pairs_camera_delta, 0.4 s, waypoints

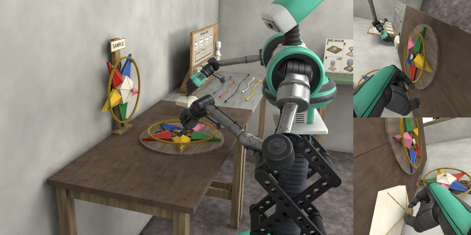R 69 -135 2226, -61 65 46, -34 31 -89, 7, tips 15 30 125, 16 59 126, 7 44 64, -10 40 58, -21 40 52. L 22 61 1581, -60 68 42, -29 31 -91, 11, tips 15 -28 124, 15 -66 125, 6 -43 74, -10 -40 66, -22 -39 59. Base. Camera 720, 0 -95 -33

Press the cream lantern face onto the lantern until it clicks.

R: position x=-9 y=+14 z=-104 rotation rx=-0.3 ry=-9.0 rz=-3.2 grip=-7 thumb thumb_x=+1 thumb_y=+11 thumb_z=-2 index index_x=+1 index_y=-11 index_z=-4 middle middle_x=+0 middle_y=+1 middle_z=-2 ring ring_x=+0 ring_y=+3 ring_z=-2 little little_x=+0 little_y=+1 little_z=-1 | L: position x=+0 y=+0 z=+0 grip=-1 thumb thumb_x=+0 thumb_y=+0 thumb_z=+0 index index_x=+0 index_y=+0 index_z=+0 middle middle_x=+0 middle_y=+0 middle_z=+0 ring ring_x=+0 ring_y=-1 ring_z=-1 little little_x=+0 little_y=-1 little_z=+0 | base forward=+0 left=+0 turn_left=+0.0
